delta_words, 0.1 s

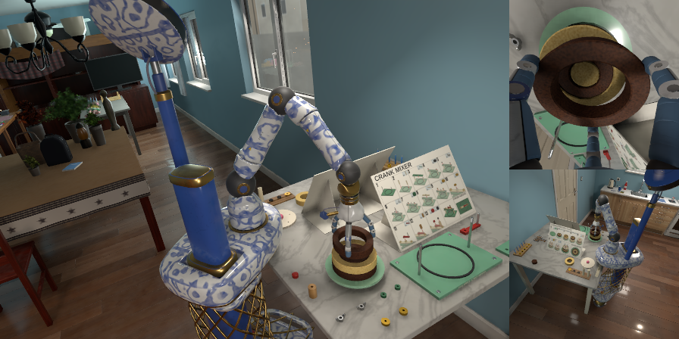R 221 736 944, 1 100 0, 38 -1 92, 135, tips 0 -81 147, 64 36 148, -64 35 148. Base. Camera 876, -7 41 91, 99 16 0

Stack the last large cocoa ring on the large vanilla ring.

R down 5 near 14 tipaway 0 close 15t501508503i489491503m506497501
